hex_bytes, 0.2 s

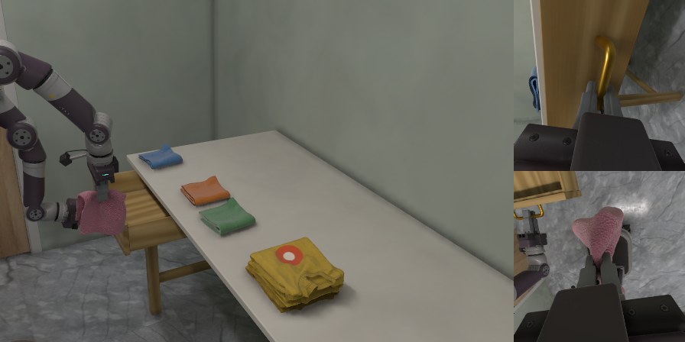R -416 705 1340, -12 97 22, 48 25 -84, 10. L -528 962 1659, 82 35 45, -30 94 -17, 12. Base. Camera 1648, 1 42 91, 100 -3 0

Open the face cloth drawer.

800800800800800800F198008067ED800800800FFF800800800
